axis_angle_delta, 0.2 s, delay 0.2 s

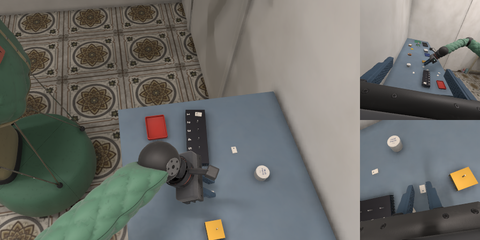R 695 -507 45, 61 -9 -79, -16 -99 -1, 26. L 829 -5 312, -6 -100 -7, -100 7 -3, 110. Camera 544 -732 778, 13 51 -85, 98 -17 5

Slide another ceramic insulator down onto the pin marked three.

right position: -0.1 -0.3 -1.3; rotation: -0.42 0.04 0.91 0.8
left position: 0.1 0.1 0.0; rotation: -0.95 -0.28 -0.17 0.1
